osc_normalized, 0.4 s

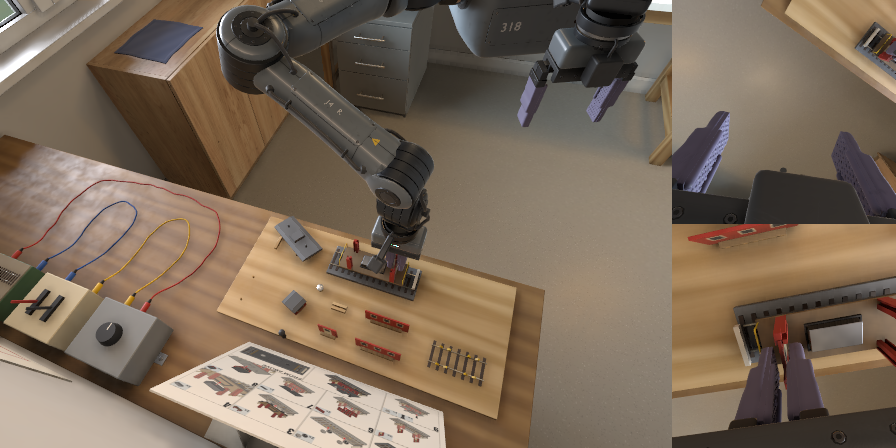R 398 -296 900, 0 1 -100, -38 -93 -1, 12. L 316 -54 1201, 0 0 -100, 0 -100 0, 94. Base. Camera 773 -367 1611, -56 -7 -83, 1 100 -9

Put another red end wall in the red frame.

[0.105, -0.127, 0.169, 0.001, -0.005, -0.339, 0.75, 0.000, 0.000, 0.000, 0.000, 0.000, 0.000, -1.00, 0.000, 0.000, 0.000]
